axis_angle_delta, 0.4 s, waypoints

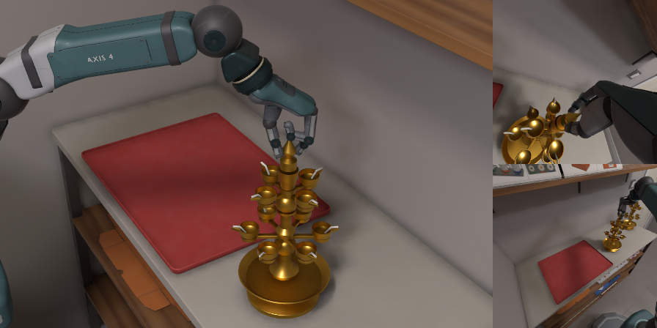R 570 -355 317, 0 0 -100, 81 -59 0, 7, tips 10 30 125, 20 61 125, 7 44 70. Base. Camera -29 -1129 930, 46 70 -55, 83 -55 0

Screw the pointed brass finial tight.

position: -0.1 0.1 0.2; rotation: 0.93 -0.35 0.14 0.2; gripper: 0.9; thumb: 0.6 -0.4 -0.1; index: -0.5 0.5 0.0; middle: 0.0 0.0 0.0
base: 0.0 0.0 0.0
